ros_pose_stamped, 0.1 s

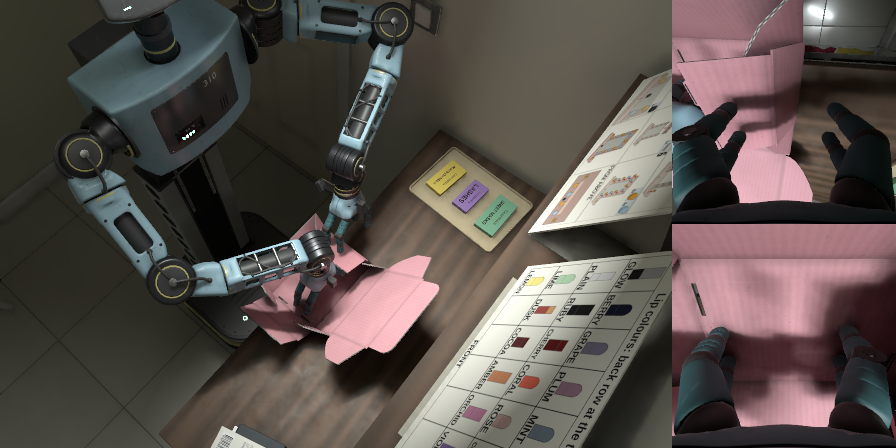R 436 -21 854, 0 0 -100, -1 100 0, 112, tips 18 -66 131, 19 66 131, -19 66 131, -19 -66 131. L 417 111 939, 21 -21 -96, -1 98 -21, 93, tips 19 53 131, 19 -56 130, -19 -53 131, -19 53 131. Base. Camera 804 -363 2151, -31 34 -89, 76 65 -1
right_pose: {position: {x: 0.4356, y: -0.0210, z: 0.8544}, orientation: {x: 0.007, y: -1.000, z: 0.000, w: 0.000}}
right_gripper: {position: 0.1117}
right_thumb: {thumb_x: 0.0184, thumb_y: -0.0659, thumb_z: 0.1310}
right_index: {index_x: 0.0186, index_y: 0.0663, index_z: 0.1311}
right_middle: {middle_x: -0.0186, middle_y: 0.0661, middle_z: 0.1307}
right_ring: {ring_x: -0.0186, ring_y: -0.0658, ring_z: 0.1310}
left_pose: {position: {x: 0.4173, y: 0.1112, z: 0.9391}, orientation: {x: -0.016, y: 0.989, z: -0.106, w: 0.103}}
left_gripper: {position: 0.0931}
left_thumb: {thumb_x: 0.0186, thumb_y: 0.0530, thumb_z: 0.1313}
left_index: {index_x: 0.0186, index_y: -0.0563, index_z: 0.1301}
left_middle: {middle_x: -0.0186, middle_y: -0.0528, middle_z: 0.1315}
left_ring: {ring_x: -0.0186, ring_y: 0.0531, ring_z: 0.1311}
base: {forward: 0.0000, left: 0.0000, turn_left: 0.000}

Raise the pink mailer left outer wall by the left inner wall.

right_pose: {position: {x: 0.4351, y: -0.0227, z: 0.8462}, orientation: {x: 0.007, y: -1.000, z: 0.002, w: 0.002}}
right_gripper: {position: 0.1009}
right_thumb: {thumb_x: 0.0177, thumb_y: -0.0628, thumb_z: 0.1328}
right_index: {index_x: 0.0186, index_y: 0.0614, index_z: 0.1330}
right_middle: {middle_x: -0.0186, middle_y: 0.0621, middle_z: 0.1322}
right_ring: {ring_x: -0.0186, ring_y: -0.0605, ring_z: 0.1330}
left_pose: {position: {x: 0.4188, y: 0.1296, z: 0.9456}, orientation: {x: -0.016, y: 0.989, z: -0.104, w: 0.103}}
left_gripper: {position: 0.0945}
left_thumb: {thumb_x: 0.0186, thumb_y: 0.0531, thumb_z: 0.1313}
left_index: {index_x: 0.0186, index_y: -0.0580, index_z: 0.1302}
left_middle: {middle_x: -0.0186, middle_y: -0.0527, middle_z: 0.1316}
left_ring: {ring_x: -0.0186, ring_y: 0.0534, ring_z: 0.1310}
base: {forward: -0.0001, left: 0.0000, turn_left: 0.000}
